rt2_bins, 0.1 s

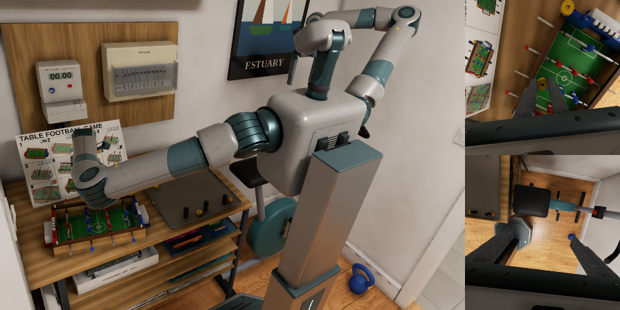R 461 -386 1377, 0 0 -100, 0 -100 0, 128. L 564 543 960, 0 -1 -100, -90 -43 0, 24. Base. Camera -569 806 1903, 65 -54 -53, -57 -81 14

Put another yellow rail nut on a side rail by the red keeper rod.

0 128 128 128 128 128 128 0 133 146 127 128 128 160 254 128 128 128
